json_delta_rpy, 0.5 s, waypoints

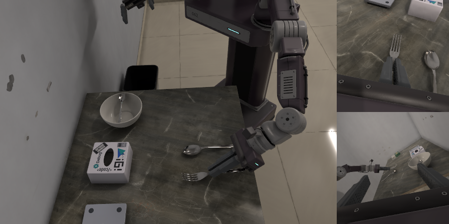R 385 -207 223, 59 80 -7, 73 -57 -38, 110. L 640 400 34, 66 -42 -63, -59 -81 -7, 6. Camera 1004 676 802, -42 -53 -74, -72 69 -8

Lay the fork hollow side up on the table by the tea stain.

{"right": {"position": {"x": -0.3, "y": -0.7, "z": -0.1}, "rotation": {"roll": 0.0, "pitch": -0.1, "yaw": 0.0}}, "left": {"position": {"x": -0.6, "y": 0.2, "z": -11.4}, "rotation": {"roll": 0.1, "pitch": -0.1, "yaw": 0.1}, "grip": 0.24}}
